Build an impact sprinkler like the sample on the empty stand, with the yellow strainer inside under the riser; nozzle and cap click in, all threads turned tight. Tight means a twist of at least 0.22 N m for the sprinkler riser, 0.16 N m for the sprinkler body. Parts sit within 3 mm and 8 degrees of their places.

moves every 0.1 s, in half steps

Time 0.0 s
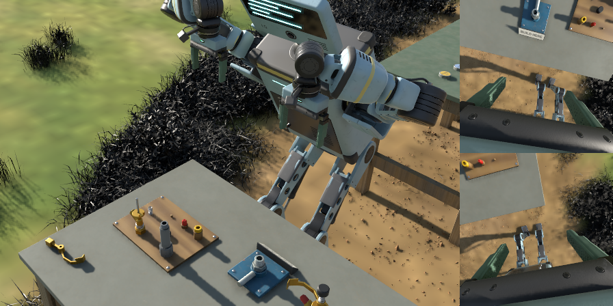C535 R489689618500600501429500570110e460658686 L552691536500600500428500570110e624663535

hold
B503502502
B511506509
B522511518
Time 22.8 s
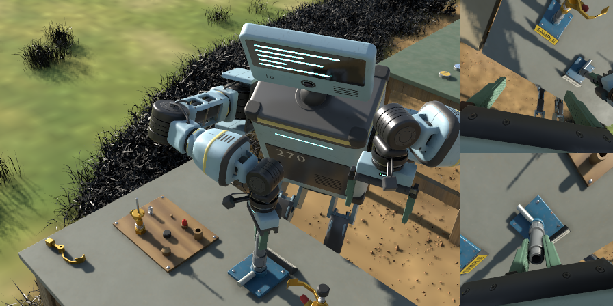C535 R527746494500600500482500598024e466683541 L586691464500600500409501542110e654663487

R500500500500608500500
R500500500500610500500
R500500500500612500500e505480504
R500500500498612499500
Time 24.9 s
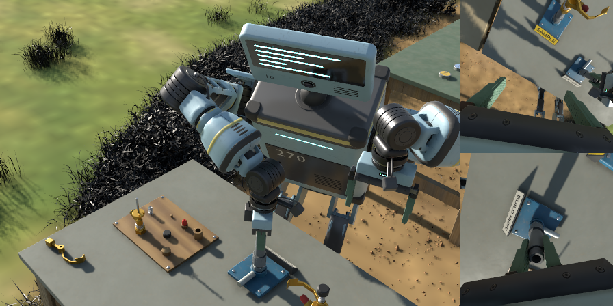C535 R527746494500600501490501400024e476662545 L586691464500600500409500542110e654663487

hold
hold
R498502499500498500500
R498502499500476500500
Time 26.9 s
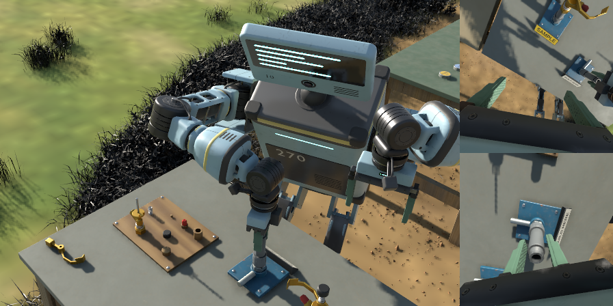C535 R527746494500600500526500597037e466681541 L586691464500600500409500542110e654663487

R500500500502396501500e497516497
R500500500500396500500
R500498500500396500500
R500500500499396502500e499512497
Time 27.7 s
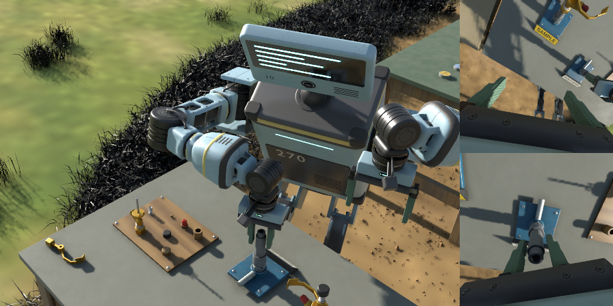C535 R527746494500600500403500526037e465689540 L586691464500600500409500542110e654663487

R500500500499396502500
R500500500500396500500
R500502500502396501500
R500500500500420500463
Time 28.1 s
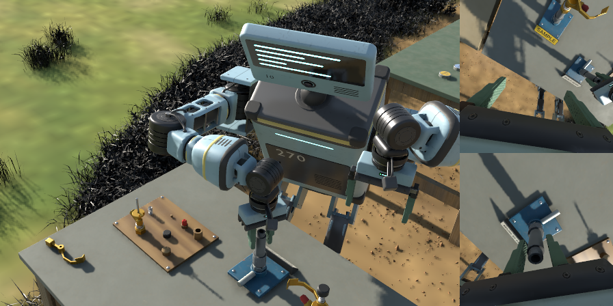C535 R527746493500600500413500450037e464691540 L586691464500600500409501542110e654663487

R500500500500462500500
hold
hold
hold
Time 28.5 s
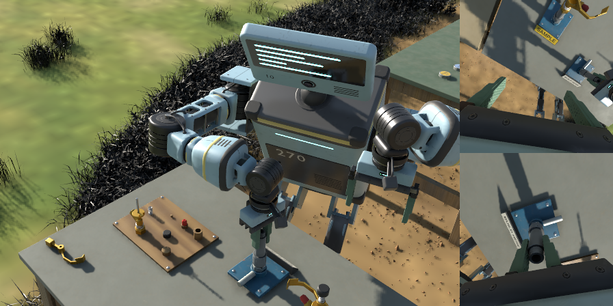C535 R527746494500600500423501436024e464692540 L586691464500600500409500542110e654663487

hold
R498500499499526502500e500490500
R498500499499570502500
R498500499500600500500e504484501
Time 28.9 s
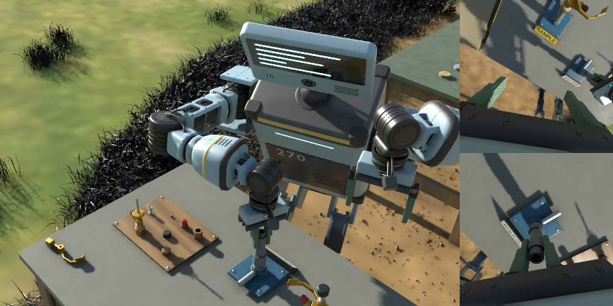C535 R527746494500600500406500465024e464691540 L586691464500600500409501542110e654663487

R498500499500610500500
R498500499500612500500
R498500499500612500500
R498500499500612500500e503478503
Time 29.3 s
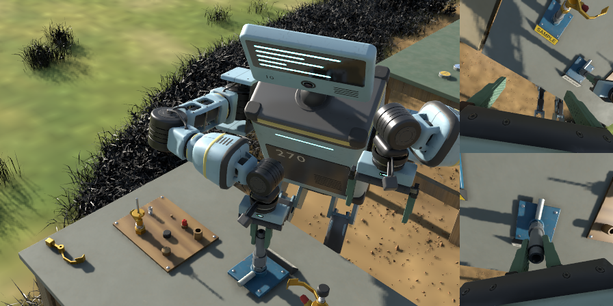C535 R527746494500600500411500545024e465688540 L586691464500600500409500542110e654663487

R498500499498612499500
R498500499498612499500
R498500499498612499500
R498500499498612499500e503484503
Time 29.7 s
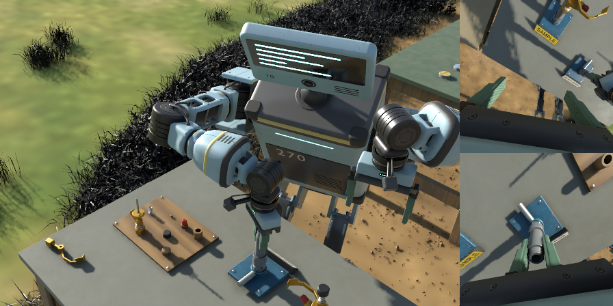C535 R527746494500600501474499597024e466685540 L586691464500600500409500542110e654663487

R498500499498610499500
R498500499498610499500e504476506
R498500499498610499500
R498500499498612499500
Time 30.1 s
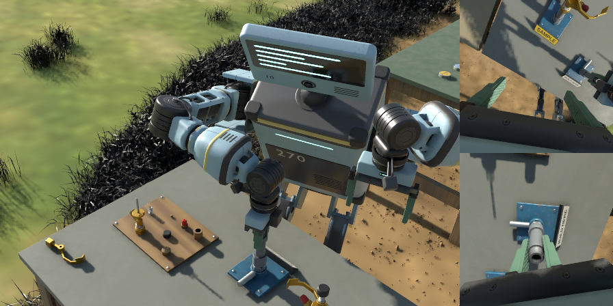C535 R527746494500600501554499584024e467680541 L586691464500600500409500542110e654663487

R498500499498612499500
R498500499498610499500e507476505
R500500500498610499500
R500500500498610499500
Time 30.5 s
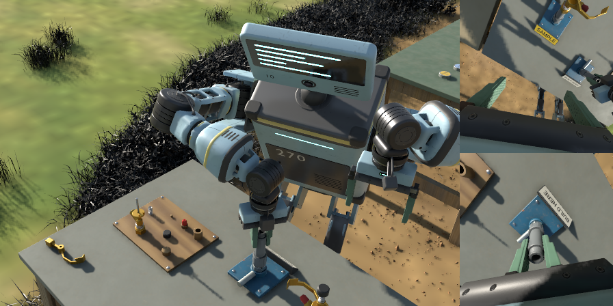C535 R527746494500600501599500516024e468676542 L586691464500600500409500542110e654663487

R500500500497610501500
R500500500497610501500e512470507
R500500500497612501500
R500500500497612501500
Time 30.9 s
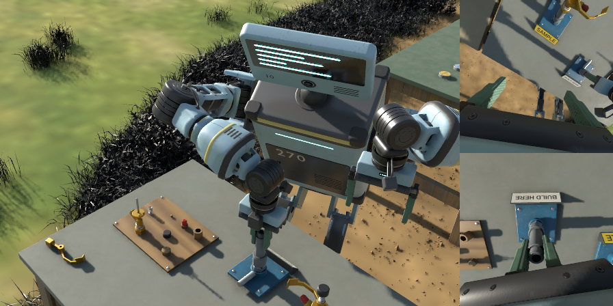C535 R527746494500600501578500437024e471671543 L586691464500600500409501542110e654663487

R500500500497610501500
R500500500497610501500e521466508
R500500500497610501500
R500500500499586502500
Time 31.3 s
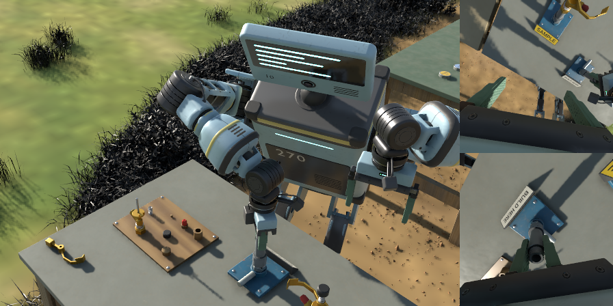C535 R527746494500600501508501400024e474665544 L586691464500600500409500542110e654663487

R500500500499540502500
R500500500499510502500
hold
hold
R500500500499500502513
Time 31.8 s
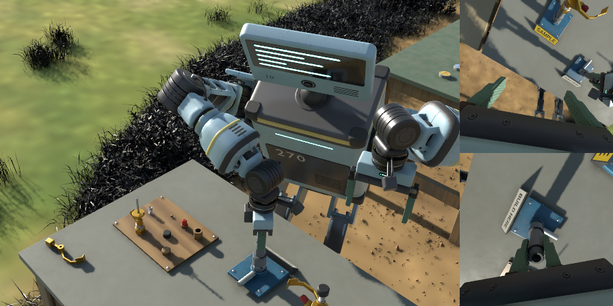C535 R527746494500600501498501400024e475663545 L586691464500600500409501542110e654663487

hold
hold
hold
R500500500500476500500
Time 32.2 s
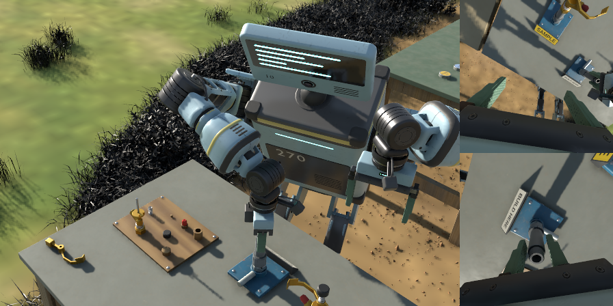C535 R527746494500600500498500400037e475663545 L586691464500600500409500542110e654663487

R498500499500434500500
R498500499500406500500
R500500500500398500500e485524494
R501500498500396500500
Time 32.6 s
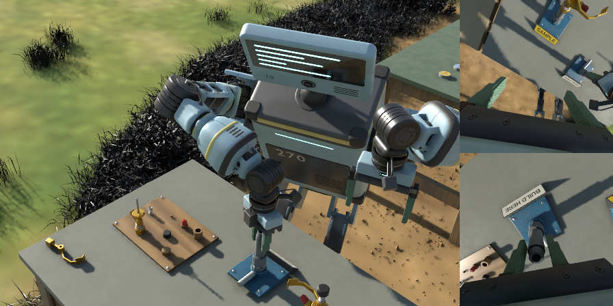C535 R527746494500600501556500417037e472668544 L586691464500600500409501542110e654663487

R501500498499396502500
R500502500499396502500
R500500500500396500500
R498500499500396500500e490518498
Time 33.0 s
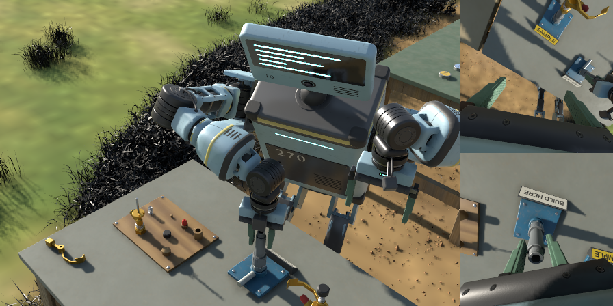C535 R527746493500600500598500482037e469674542 L586691464500600500409500542110e654663487

R498500499500398500500
R500500500500396500500
R500500500500396500500
R500500500500396500500
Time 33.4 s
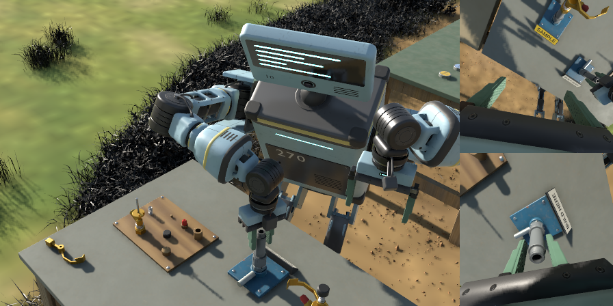C535 R527746493500600500583500556037e467679542 L586691464500600500409500542110e654663487

R500500500499396502500e497514497
R500500500499396502500
R499500502502396501500
R500502500502398501500
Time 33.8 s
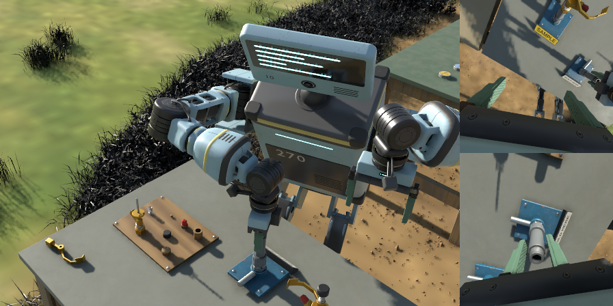C535 R527746494500600500528500596037e466683541 L586691464500600500409500542110e654663487

R500502500500398500500e496512499
R500500500500396500500
R500498500499396502500
R500500500499396502500
